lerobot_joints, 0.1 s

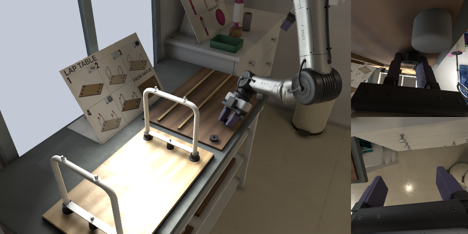R joints -56 41 14 137 -152 56 15, 201 -377 220, 42 6 -91, 14 -99 0, 94. L joints -31 21 -27 105 -33 -81 114, 162 298 35, 19 57 -80, -95 32 0, 31. Torso joints 542. Base. Camera -226 1188 760, 46 -65 -60, -81 -58 1
{"right_j1.pos": -55.7, "right_j2.pos": 40.7, "right_j3.pos": 14.1, "right_j4.pos": 137.0, "right_j5.pos": -151.9, "right_j6.pos": 55.6, "right_j7.pos": 15.0, "right_grip.pos": 100, "left_j1.pos": -30.8, "left_j2.pos": 21.0, "left_j3.pos": -26.9, "left_j4.pos": 105.2, "left_j5.pos": -33.5, "left_j6.pos": -81.0, "left_j7.pos": 113.8, "left_grip.pos": 33, "t1.pos": 542.3, "forward.pos": 0.0, "left.pos": 0.0, "turn_left.pos": 0.0}

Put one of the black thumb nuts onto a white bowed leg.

{"right_j1.pos": -55.7, "right_j2.pos": 40.6, "right_j3.pos": 14.1, "right_j4.pos": 137.0, "right_j5.pos": -152.0, "right_j6.pos": 55.6, "right_j7.pos": 15.1, "right_grip.pos": 100, "left_j1.pos": -31.8, "left_j2.pos": 21.5, "left_j3.pos": -26.3, "left_j4.pos": 108.6, "left_j5.pos": -33.1, "left_j6.pos": -82.9, "left_j7.pos": 112.4, "left_grip.pos": 0, "t1.pos": 542.4, "forward.pos": 0.0, "left.pos": 0.0, "turn_left.pos": 0.0}
